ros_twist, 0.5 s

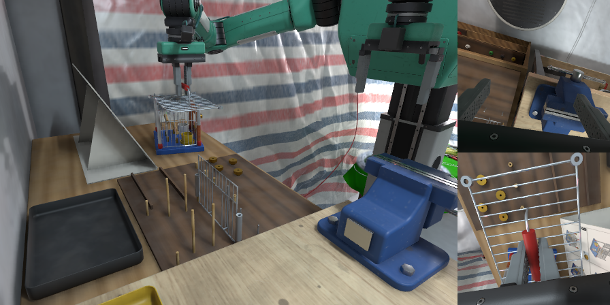R 547 -321 235, 0 0 -100, 99 -15 0, 13. L 323 100 283, 0 0 -100, 0 100 0, 110. Base. Camera 911 373 387, -55 -74 -39, -81 59 2

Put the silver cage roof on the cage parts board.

right_twist: {linear: {x: 0.125, y: 0.101, z: -0.069}, angular: {x: 0.01, y: -0.01, z: 0.10}}
right_gripper: {position: 0.008}
left_twist: {linear: {x: 0.000, y: 0.002, z: 0.000}, angular: {x: 0.00, y: 0.00, z: 0.00}}
left_gripper: {position: 0.110}
cmd_vel: {linear: {x: 0.000, y: 0.000}, angular: {z: 0.000}}
